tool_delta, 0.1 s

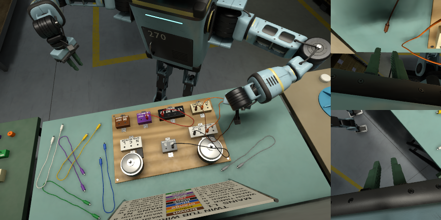R -449 678 620, 14 99 -6, -39 0 -92, 23. L 305 797 464, 32 85 42, -91 15 38, 23. Base. Camera 916, -4 88 48, 100 5 0

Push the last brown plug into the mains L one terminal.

R500500500 L512490531495498521500 B500500500
